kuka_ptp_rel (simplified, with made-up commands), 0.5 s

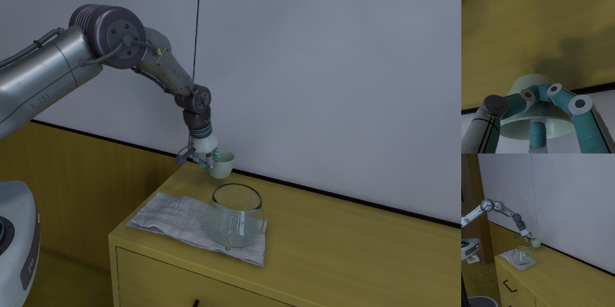R joints -23 49 80 29 -60, 546 212 825, 35 15 -92, 8 98 19, 0, tips 0 -2 121, 3 2 121, -8 5 124. Torso joints 531. Camera 229 -391 1180, 49 77 -41, 87 -48 13

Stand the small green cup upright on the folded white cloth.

PTP_REL {A1 1.35, A2 -14.35, A3 32.60, A4 -17.88, A5 0.49}
GRIP(16.7)
